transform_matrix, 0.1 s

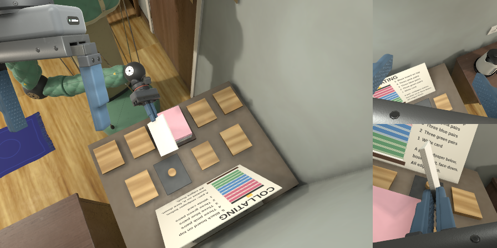R 580 -40 979, 94 -25 -25, -9 -85 52, 5. L 760 -242 1591, 62 -38 -69, -67 -71 -21, 110. Base. Camera 946 -196 1859, -28 25 -93, 64 77 2
right matrix: 0.342 -0.090 0.935 0.580 0.466 -0.848 -0.253 -0.040 0.816 0.523 -0.248 0.979; gripper: 0.005
left matrix: 0.408 -0.670 0.621 0.760 -0.594 -0.711 -0.377 -0.242 0.693 -0.215 -0.688 1.591; gripper: 0.110
base: 0.000 0.000 0.000

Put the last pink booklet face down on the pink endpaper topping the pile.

right matrix: 0.339 0.066 0.939 0.563 0.789 -0.564 -0.245 -0.004 0.513 0.823 -0.243 0.967; gripper: 0.000
left matrix: 0.407 -0.670 0.621 0.760 -0.594 -0.711 -0.377 -0.241 0.694 -0.215 -0.688 1.591
base: 0.000 0.000 -0.001
